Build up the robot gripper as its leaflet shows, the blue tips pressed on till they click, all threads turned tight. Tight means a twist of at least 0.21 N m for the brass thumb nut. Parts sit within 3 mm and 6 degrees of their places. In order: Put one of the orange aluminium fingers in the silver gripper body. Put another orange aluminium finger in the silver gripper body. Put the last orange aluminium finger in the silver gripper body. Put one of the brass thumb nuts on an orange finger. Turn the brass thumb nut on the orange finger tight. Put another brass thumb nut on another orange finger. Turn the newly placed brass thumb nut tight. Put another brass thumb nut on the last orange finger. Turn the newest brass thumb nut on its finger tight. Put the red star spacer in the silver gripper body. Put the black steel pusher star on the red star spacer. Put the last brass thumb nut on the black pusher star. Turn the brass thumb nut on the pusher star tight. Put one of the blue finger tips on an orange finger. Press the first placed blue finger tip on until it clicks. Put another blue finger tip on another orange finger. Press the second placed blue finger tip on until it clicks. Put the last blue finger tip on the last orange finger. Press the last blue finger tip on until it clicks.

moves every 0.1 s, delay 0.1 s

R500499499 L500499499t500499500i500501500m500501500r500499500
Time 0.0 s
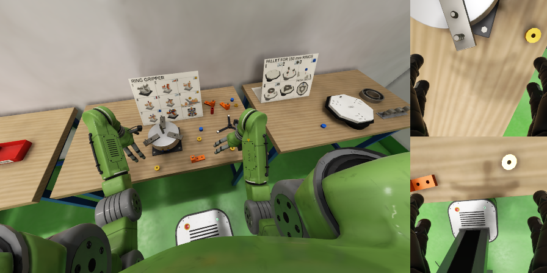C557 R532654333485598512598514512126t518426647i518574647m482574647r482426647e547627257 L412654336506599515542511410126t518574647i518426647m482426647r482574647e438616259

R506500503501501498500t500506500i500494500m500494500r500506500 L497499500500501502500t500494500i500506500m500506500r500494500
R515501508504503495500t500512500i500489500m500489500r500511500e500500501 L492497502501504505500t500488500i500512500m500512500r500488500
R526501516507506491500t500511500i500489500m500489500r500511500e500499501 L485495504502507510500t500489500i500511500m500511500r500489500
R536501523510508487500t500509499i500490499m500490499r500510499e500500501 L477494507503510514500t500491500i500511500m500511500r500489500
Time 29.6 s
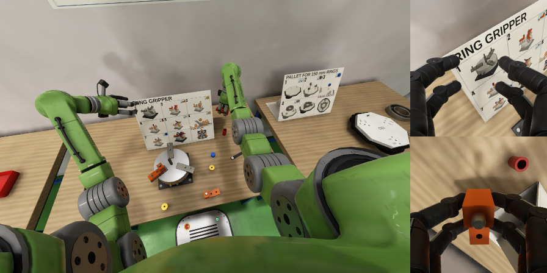C557 R530654399500600501454501411021t518482645i518519645m482519645r482481645e539602322 L414612366532565569590500457045t518531647i518469647m482469647r482531647e429609265

R500443498
R497442498499501500500
R492445495499502500500
R478457488499506500500
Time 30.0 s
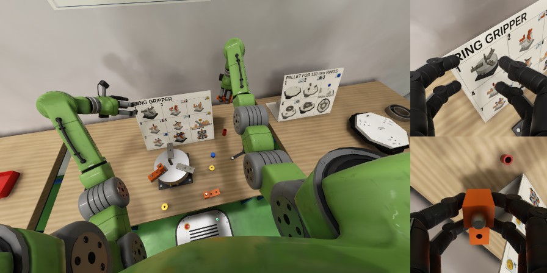C557 R530628399500600501453501412021t518482645i518519645m482519645r482481645e538588324 L414613366532565569590500457045t518531647i518469647m482469647r482531647e429609265

R464472481499509500500
R455486476499511500500e479480485 Le499501502
R451494474499512500500
R450498472499513500500e477498485
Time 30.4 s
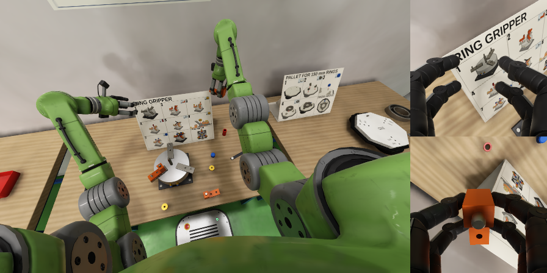C557 R516616393500600500443500418021t518482645i518519645m482519645r482481645e532577320 L413613366532565569590500457045t518531647i518469647m482469647r482531647e429610265

R452499470499513501500
R454499468500513501500
R456499466500513500500e480502481
R457499463499514500500e481504481
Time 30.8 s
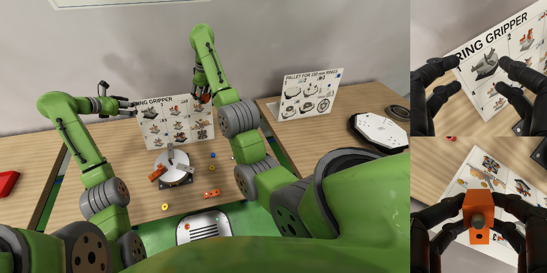C557 R496615380500600501429500430021t518482645i518519645m482519645r482481645e523576311 L414613366533565569590500457045t518531647i518469647m482469647r482531647e429610265

R458499461499514501500e482503481
R460499460499514500500e484502480
R463500458499514500500e485502479
R465504457499513501500e487505478
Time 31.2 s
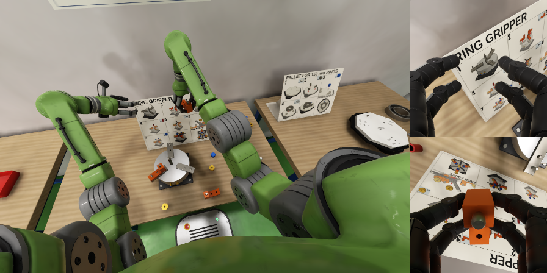C557 R477615364500600501416501446021t518482645i518519645m482519645r482481645e516578302 L414613366533565569590500457045t518531647i518469647m482469647r482531647e429610265

R468511458499513501500e490509479
R474524462499512500500
R479535466499510500500
R483542469499509501500
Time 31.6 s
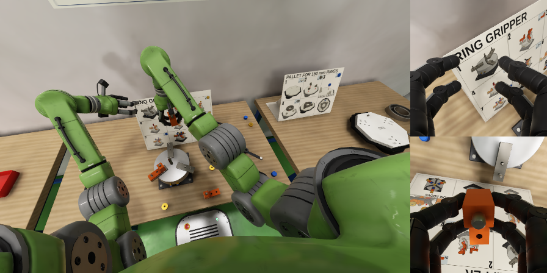C557 R463620347500600500407500463021t518482645i518519645m482519645r482481645e512582292 L414612366533565569590500457045t518531647i518469647m482469647r482531647e429610266

R485544472499508501500
R488544476500506500500
R491540480500505500500
R495532488500503501500
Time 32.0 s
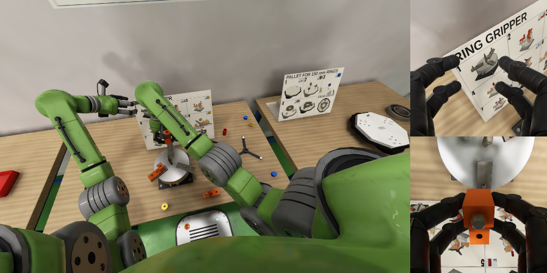C557 R456639336500600500403500475021t518482645i518519645m482519645r482481645e511594285 L414612366533565569590500457045t518531647i518469647m482469647r482531647e429610266

R499522495500501501500
R501511498
R502503499
hold
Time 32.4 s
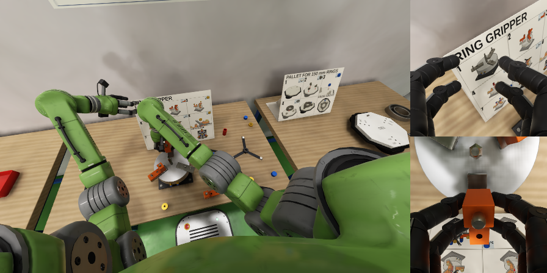C557 R455649333500600499403500477021t518482645i518519645m482519645r482481645e512600283 L414612366533565569590500457045t518531647i518469647m482469647r482531647e429610266

hold
hold
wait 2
R502499500
hold
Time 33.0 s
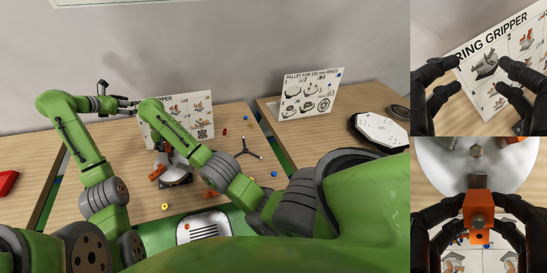C557 R455649333500600499403500477021t518482645i518519645m482519645r482481645e512601283 L414612366533565569590500457045t518531647i518469647m482469647r482531647e429610266

hold
hold
R502501497
R502503496
R502502497
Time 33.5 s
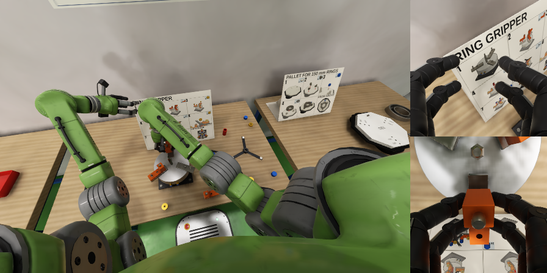C557 R455650332500600499403500477021t518482645i518519645m482519645r482481645e513601282 L414612366533565569590500457045t518531647i518469647m482469647r482531647e429610266

R502500499
hold
hold
R501500499
R501501499500500499500
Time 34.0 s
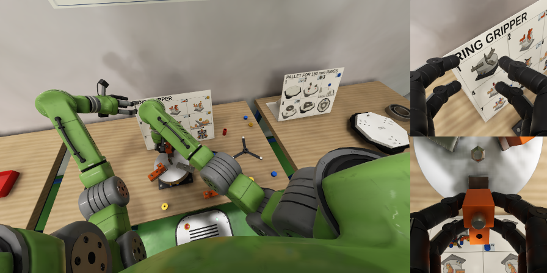C557 R455651332500600499403500477021t518482645i518519645m482519645r482481645e513601282 L414612366533565569590500457045t518531647i518469647m482469647r482531647e429610266

R501502499
R501504499
R502508499
R502511499
